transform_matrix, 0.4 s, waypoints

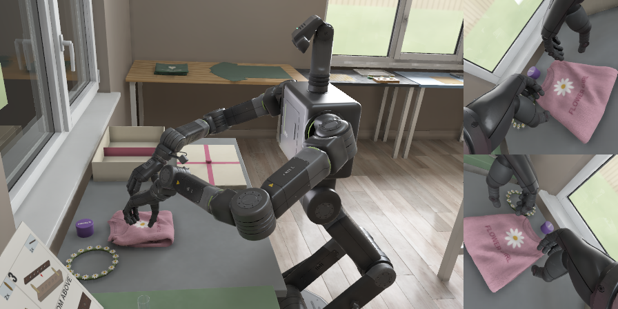R 559 -62 90, 9 0 -100, 86 51 8, 36, tips 15 21 124, 21 73 126, 4 73 125, -13 73 122, -28 75 109. L 556 86 90, 9 0 -100, -85 51 -8, 36, tips 15 -21 124, 21 -73 125, 4 -73 125, -13 -73 122, -27 -75 109. Base. Camera 475 1173 812, -16 -90 -41, -99 15 5
right matrix: -0.508 0.857 0.094 0.559 0.861 0.509 0.004 -0.062 -0.044 0.083 -0.996 0.090; gripper: 0.036; thumb: 0.015 0.021 0.124; index: 0.021 0.073 0.126; middle: 0.004 0.073 0.125; ring: -0.013 0.073 0.122; little: -0.028 0.075 0.109
left matrix: -0.513 -0.854 0.090 0.556 -0.858 0.514 -0.004 0.086 -0.043 -0.080 -0.996 0.090; gripper: 0.036; thumb: 0.015 -0.021 0.124; index: 0.021 -0.073 0.125; middle: 0.004 -0.073 0.125; ring: -0.013 -0.073 0.122; little: -0.027 -0.075 0.109
base: 0.000 0.000 0.000

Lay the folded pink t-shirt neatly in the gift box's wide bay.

right matrix: -0.475 0.866 0.158 0.482 0.877 0.480 0.005 -0.048 -0.072 0.141 -0.987 0.062; gripper: 0.039; thumb: 0.015 0.018 0.124; index: 0.021 0.074 0.126; middle: 0.004 0.074 0.125; ring: -0.013 0.075 0.122; little: -0.028 0.077 0.109
left matrix: -0.477 -0.866 0.148 0.478 -0.876 0.482 -0.002 0.078 -0.070 -0.130 -0.989 0.063; gripper: 0.040; thumb: 0.015 -0.020 0.124; index: 0.021 -0.074 0.125; middle: 0.004 -0.074 0.125; ring: -0.013 -0.076 0.122; little: -0.027 -0.077 0.109
